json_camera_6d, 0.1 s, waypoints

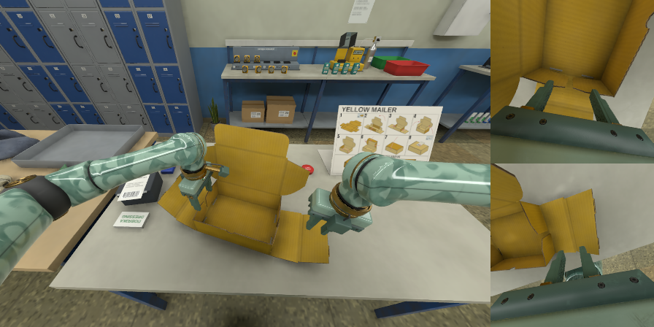R 186 164 423, -14 68 72, 94 31 -11, 28. L -141 113 550, 1 72 69, -31 66 -69, 70. Base. Head 5 43. Camera 1324, 0 -74 -67
{"right": {"position": [0.186, 0.164, 0.423], "rotation": [0.298, -0.669, 0.681, 0.945, 0.310, -0.109], "gripper": 0.028}, "left": {"position": [-0.141, 0.113, 0.550], "rotation": [0.952, 0.206, -0.227, -0.307, 0.658, -0.687], "gripper": 0.070}, "base": [0.000, 0.000, 0.000], "head": [0.092, 0.742]}

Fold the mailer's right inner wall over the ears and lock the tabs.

{"right": {"position": [0.216, 0.182, 0.408], "rotation": [0.310, -0.637, 0.706, 0.930, 0.358, -0.085], "gripper": 0.028}, "left": {"position": [-0.141, 0.124, 0.560], "rotation": [0.952, 0.205, -0.227, -0.305, 0.644, -0.701], "gripper": 0.070}, "base": [0.000, 0.000, 0.000], "head": [0.085, 0.747]}
